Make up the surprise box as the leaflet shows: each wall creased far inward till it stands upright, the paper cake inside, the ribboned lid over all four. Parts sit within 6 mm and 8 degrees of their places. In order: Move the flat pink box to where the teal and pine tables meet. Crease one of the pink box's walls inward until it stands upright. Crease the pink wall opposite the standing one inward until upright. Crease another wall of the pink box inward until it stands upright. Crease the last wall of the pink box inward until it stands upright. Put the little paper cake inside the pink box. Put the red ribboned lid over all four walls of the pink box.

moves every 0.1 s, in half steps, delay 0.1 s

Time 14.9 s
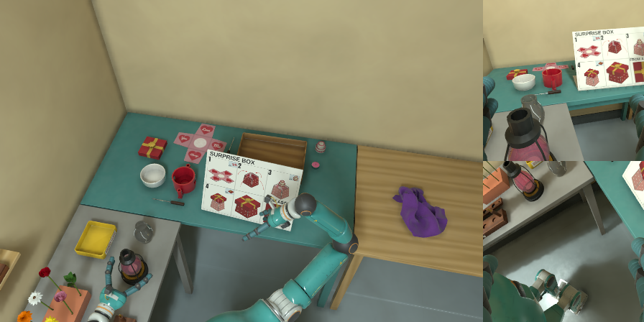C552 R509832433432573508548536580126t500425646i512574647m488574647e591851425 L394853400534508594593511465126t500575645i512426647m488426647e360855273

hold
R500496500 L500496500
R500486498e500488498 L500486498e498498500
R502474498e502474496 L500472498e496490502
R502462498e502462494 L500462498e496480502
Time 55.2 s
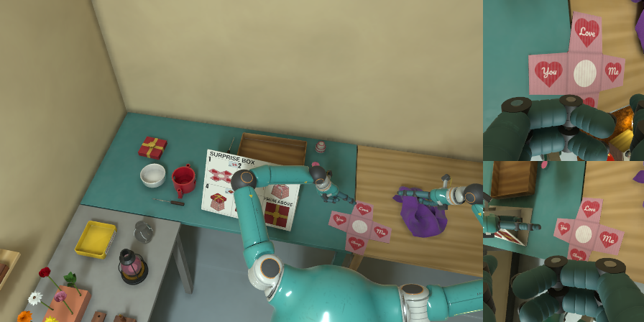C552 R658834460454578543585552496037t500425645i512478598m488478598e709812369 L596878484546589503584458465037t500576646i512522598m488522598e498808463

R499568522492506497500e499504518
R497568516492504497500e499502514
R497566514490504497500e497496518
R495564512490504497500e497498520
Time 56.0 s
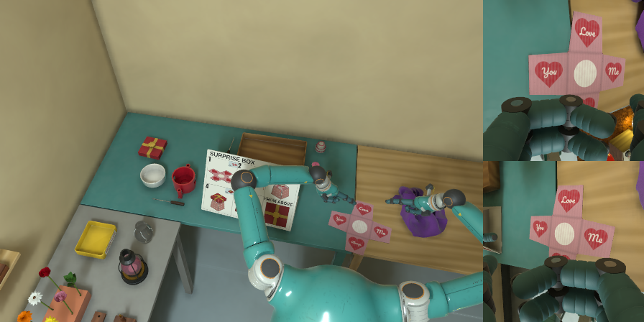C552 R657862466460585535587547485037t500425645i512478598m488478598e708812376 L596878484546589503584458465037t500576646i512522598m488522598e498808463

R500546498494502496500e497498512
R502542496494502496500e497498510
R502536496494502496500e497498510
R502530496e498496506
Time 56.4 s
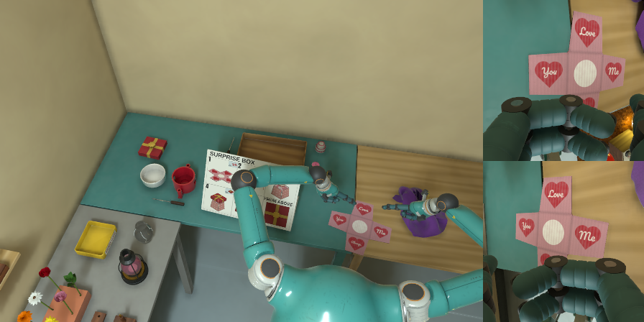C552 R657871465463587532588544482037t500425645i512478598m488478598e708811378 L596878484546589503584458465037t500576646i512522598m488522598e498808463

R500526496496500498500e498494506
R502522496e498496506
R502516498498500498500e498496506
R502512498
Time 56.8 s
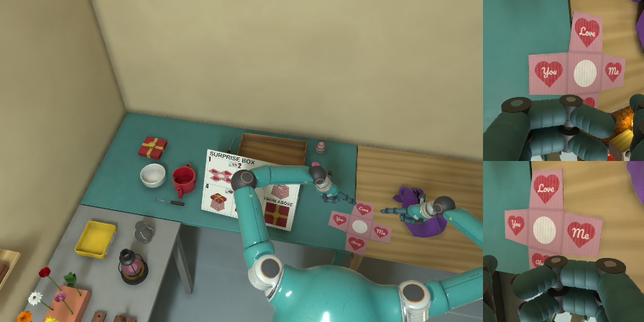C552 R658877465464588530588542480037t500425645i512478598m488478598e707810379 L596878484546589503584458465037t500576646i512522598m488522598e498808463

R500506498
hold
hold
hold
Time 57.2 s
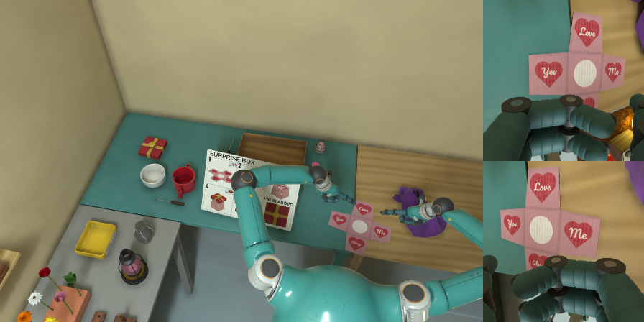C552 R658878464465589529589542480037t500425645i512478598m488478598e707810379 L596878484546589503584458465037t500576646i512522598m488522598e498808463

R516506493499504486500 L484506505511496509500
R533514486498510474500 L467514512521494517500
R549524481498512470500 L451526519525492522500
R562536478498510470500 L440542524525492522500
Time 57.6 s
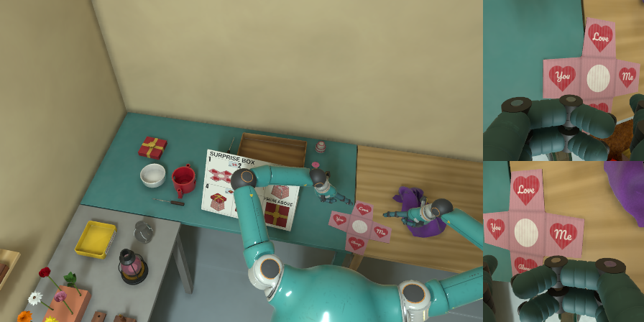C552 R664881462480593530593528475037t500425645i512478598m488478598e707810378 L589881487536592516589471463037t500576646i512522598m488522598e497805462

R568548476498510470500 L436552528525492522500
R564556476498512470500 L436560526525494522500
R551566479498512470500 L447568518525494522500
R533572484498510470500 L463576512525492522500e529522512
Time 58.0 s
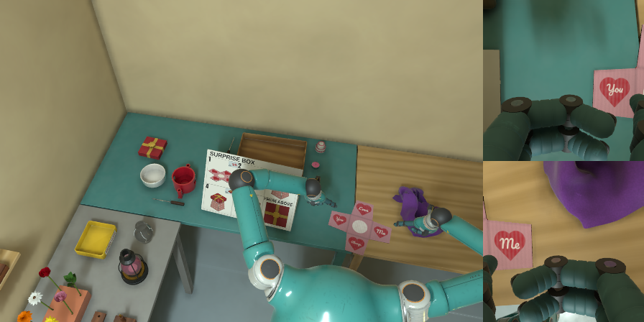C552 R677891457501595530594509468037t500425645i512478598m488478598e708811376 L577892492522592532593490464037t500576646i512522598m488522598e496806462

R515568489496510470500 L482572503525492522500
R501558492498510472500 L496560498523492520500
R494548494499506482500 L500550494515496513500
R498530500 L502532498
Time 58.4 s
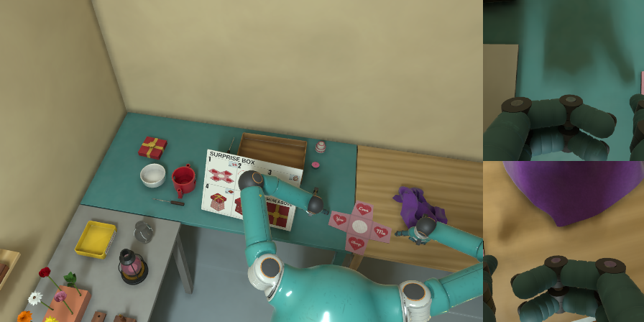C552 R680904455522594527592490461037t500425645i512478598m488478598e707815384 L573906493507587548595509469037t500576646i512522598m488522598e504812465

R500516500 L500516500
L500506500
hold
R500500500
R500502500
R500506500 L500504500
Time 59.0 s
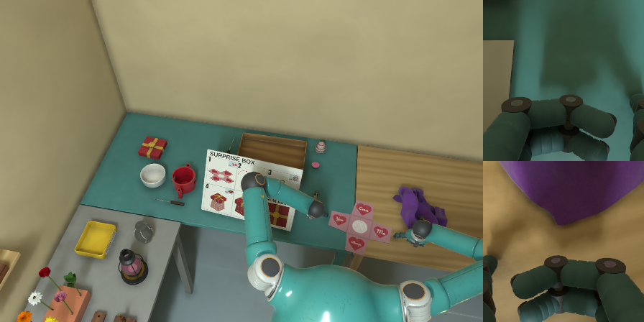C552 R680907455523593528591489461037t500425645i512478598m488478598e707818386 L573909493507587549595510469037t500576646i512522598m488522598e507815466

R500510500 L500510500
R500510500 L500512500
R500500500 L500500500
hold
